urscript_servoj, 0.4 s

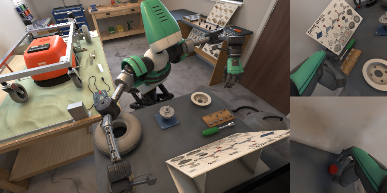R joints 87 66 -55 53 56 -67 27, 614 -657 41, 0 -1 -100, 75 -66 1, 42, tips 15 19 124, 23 75 125, 6 75 125, -10 40 67, -21 39 60. L joints 127 55 -89 106 105 -67 5, 526 113 185, 1 -1 -100, -65 76 -1, 44, tips 16 -17 124, 23 -76 125, 6 -76 125, -10 -40 66, -22 -39 59. Torso joints 148. Base. Camera 712 -607 690, -58 44 -69, 65 75 -7
servoj([1.5128, 1.1468, -0.9529, 0.9242, 0.9821, -1.1615, 0.4640]) # right
rq_move(144) # right
set_thumb([0.015, 0.019, 0.124]) # right
set_index([0.023, 0.075, 0.125]) # right
set_middle([0.006, 0.075, 0.125]) # right
set_ring([-0.010, 0.040, 0.067]) # right
set_little([-0.021, 0.039, 0.060]) # right
servoj([2.2175, 0.9566, -1.5533, 1.8570, 1.8368, -1.1698, 0.0794]) # left
rq_move(138) # left
set_thumb([0.016, -0.017, 0.124]) # left
set_index([0.023, -0.076, 0.125]) # left
set_middle([0.006, -0.076, 0.125]) # left
set_ring([-0.010, -0.040, 0.066]) # left
set_little([-0.022, -0.039, 0.059]) # left
set_torso([0.148])
set_base([0.000, 0.000, 0.0000])

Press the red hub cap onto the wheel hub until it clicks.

servoj([1.4683, 1.1494, -0.9529, 0.9273, 0.9895, -1.1212, 0.4805]) # right
rq_move(137) # left
set_thumb([0.015, -0.016, 0.125]) # left
set_index([0.024, -0.076, 0.125]) # left
set_little([-0.021, -0.039, 0.059]) # left
set_base([0.000, 0.000, -0.0004])
